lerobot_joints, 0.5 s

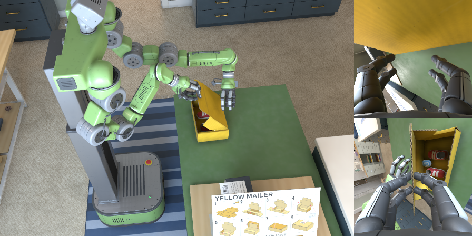R joints -43 -42 78 91 7 -109 -113, 468 -2 1036, 71 2 -71, -71 -1 -71, 0, tips 19 -7 147, 18 7 147, -18 7 146, -18 -7 147. L joints -3 31 44 14 75 -110 -73, 630 5 912, -6 -64 -77, 36 71 -61, 76, tips 18 46 146, 18 -46 146, -18 -46 147, -18 46 147. Torso joints 708. Base. Camera 335 -1205 2350, 1 63 -78, 100 -8 -5
{"right_j1.pos": -42.7, "right_j2.pos": -42.1, "right_j3.pos": 78.3, "right_j4.pos": 90.8, "right_j5.pos": 7.5, "right_j6.pos": -109.4, "right_j7.pos": -112.6, "right_grip.pos": 0, "right_thumb_x.pos": 18.5, "right_thumb_y.pos": -6.9, "right_thumb_z.pos": 146.5, "right_index_x.pos": 18.4, "right_index_y.pos": 6.9, "right_index_z.pos": 147.1, "right_middle_x.pos": -18.4, "right_middle_y.pos": 7.3, "right_middle_z.pos": 145.7, "right_ring_x.pos": -18.4, "right_ring_y.pos": -6.6, "right_ring_z.pos": 146.8, "left_j1.pos": -3.4, "left_j2.pos": 31.0, "left_j3.pos": 44.4, "left_j4.pos": 13.9, "left_j5.pos": 75.3, "left_j6.pos": -110.4, "left_j7.pos": -73.2, "left_grip.pos": 60, "left_thumb_x.pos": 18.1, "left_thumb_y.pos": 46.4, "left_thumb_z.pos": 146.4, "left_index_x.pos": 18.4, "left_index_y.pos": -45.8, "left_index_z.pos": 146.4, "left_middle_x.pos": -18.4, "left_middle_y.pos": -45.6, "left_middle_z.pos": 146.9, "left_ring_x.pos": -18.4, "left_ring_y.pos": 45.5, "left_ring_z.pos": 146.6, "t1.pos": 707.5, "forward.pos": 0.0, "left.pos": 0.0, "turn_left.pos": 0.0}

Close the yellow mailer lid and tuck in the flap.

{"right_j1.pos": -53.7, "right_j2.pos": -48.4, "right_j3.pos": 58.8, "right_j4.pos": 102.2, "right_j5.pos": -28.0, "right_j6.pos": -81.4, "right_j7.pos": -104.7, "right_grip.pos": 0, "right_thumb_x.pos": 18.5, "right_thumb_y.pos": 3.1, "right_thumb_z.pos": 141.8, "right_index_x.pos": 18.4, "right_index_y.pos": -8.2, "right_index_z.pos": 140.2, "right_middle_x.pos": -18.4, "right_middle_y.pos": -4.5, "right_middle_z.pos": 140.1, "right_ring_x.pos": -18.4, "right_ring_y.pos": 7.8, "right_ring_z.pos": 140.2, "left_j1.pos": -3.7, "left_j2.pos": 25.4, "left_j3.pos": 47.5, "left_j4.pos": 16.4, "left_j5.pos": 75.1, "left_j6.pos": -109.7, "left_j7.pos": -74.3, "left_grip.pos": 61, "left_thumb_x.pos": 18.2, "left_thumb_y.pos": 46.7, "left_thumb_z.pos": 146.3, "left_index_x.pos": 18.4, "left_index_y.pos": -46.2, "left_index_z.pos": 146.4, "left_middle_x.pos": -18.4, "left_middle_y.pos": -45.6, "left_middle_z.pos": 146.8, "left_ring_x.pos": -18.4, "left_ring_y.pos": 45.8, "left_ring_z.pos": 146.6, "t1.pos": 707.3, "forward.pos": 0.0, "left.pos": 0.0, "turn_left.pos": 0.0}
